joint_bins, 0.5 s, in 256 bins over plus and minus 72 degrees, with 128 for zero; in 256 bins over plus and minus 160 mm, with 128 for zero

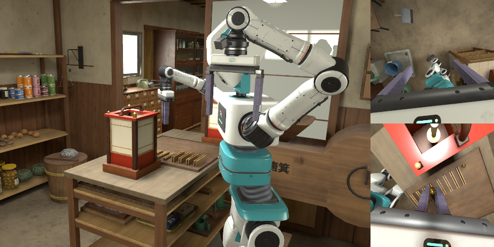R joints 123 70 -100 109 108 -107 20, 385 -357 237, 0 0 -100, 35 -94 0, 17. L joints 37 143 -1 104 -33 115 -111, 179 399 431, 0 0 -100, 87 -50 0, 128. Torso joints 395. Base. Camera 350 1308 604, -4 -97 -22, -100 4 3

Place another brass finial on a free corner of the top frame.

134 120 134 117 134 118 131 0 128 128 128 128 128 128 128 255 128 128 128 128
